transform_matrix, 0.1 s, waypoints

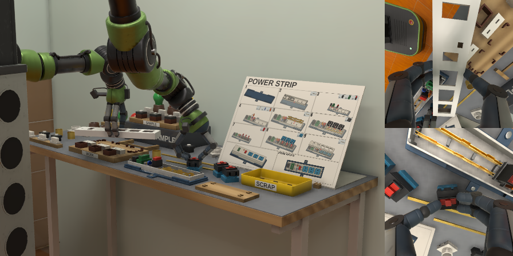R 564 -214 35, 0 0 -100, -17 99 0, 26, tips 0 -22 130, 12 21 131, -12 21 131. L 565 52 107, -1 0 -100, 99 16 -1, 51, tips 0 34 145, 12 -34 146, -12 -34 146. Base. Camera -957 -877 444, 90 40 -18, 40 -92 0
right matrix: -0.986 -0.169 0.001 0.564 -0.169 0.986 -0.002 -0.214 -0.001 -0.002 -1.000 0.035; gripper: 0.026; thumb: 0.000 -0.022 0.130; index: 0.012 0.021 0.131; middle: -0.012 0.021 0.131
left matrix: -0.164 0.986 -0.007 0.565 0.986 0.164 -0.001 0.052 0.000 -0.007 -1.000 0.107; gripper: 0.051; thumb: 0.000 0.034 0.145; index: 0.012 -0.034 0.146; middle: -0.012 -0.034 0.146
base: 0.000 0.000 0.000

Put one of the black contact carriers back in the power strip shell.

right matrix: -0.986 -0.166 -0.003 0.565 -0.166 0.986 -0.005 -0.214 0.004 -0.004 -1.000 0.035; gripper: 0.009; thumb: 0.000 -0.018 0.128; index: 0.012 0.018 0.129; middle: -0.012 0.017 0.129
left matrix: -0.158 0.987 0.002 0.565 0.987 0.158 -0.004 0.052 -0.004 0.001 -1.000 0.107; gripper: 0.037; thumb: 0.000 0.001 0.135; index: 0.012 -0.005 0.136; middle: -0.012 -0.004 0.136
